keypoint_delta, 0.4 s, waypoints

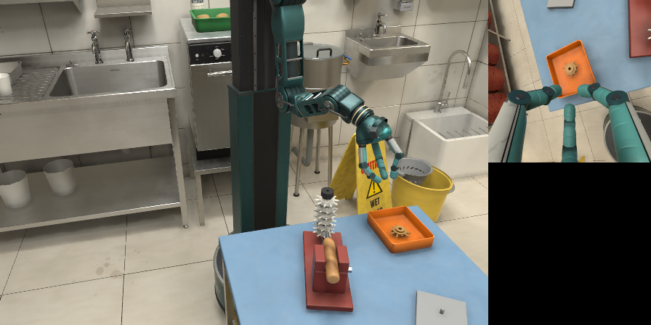R 362 584 924, 27 84 -47, -69 51 52, 28, tips 0 -23 152, 19 11 153, -19 11 153. Base. Camera 1591, -1 50 86, 100 2 0

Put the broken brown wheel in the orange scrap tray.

R496495508498504503491505509t500500500i500500500m500500500 B500500501
